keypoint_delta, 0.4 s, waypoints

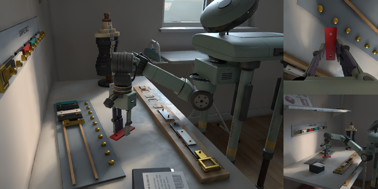R -62 428 744, -1 100 0, -82 -1 57, 31. Base. Camera 514, 1 37 93, 100 -2 0

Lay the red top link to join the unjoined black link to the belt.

R572501560501499519505500486 B500500500
